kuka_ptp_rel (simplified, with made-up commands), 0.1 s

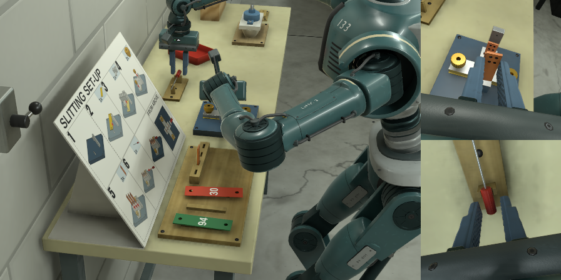R joints 94 40 -106 71 -83 77 -60, 567 -284 41, 1 0 -100, 100 0 1, 25. L joints 76 46 -90 117 -72 29 -33, 393 -19 114, 3 -87 -49, -100 -6 5, 17. Torso joints 385. Base. Camera 216 1493 891, 12 -85 -52, -99 -15 1

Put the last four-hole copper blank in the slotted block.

L: PTP_REL {A1 -0.95, A2 -0.18, A3 0.68, A4 -0.41, A5 0.91, A6 0.05, A7 -2.44}
L: GRIP(7.9)
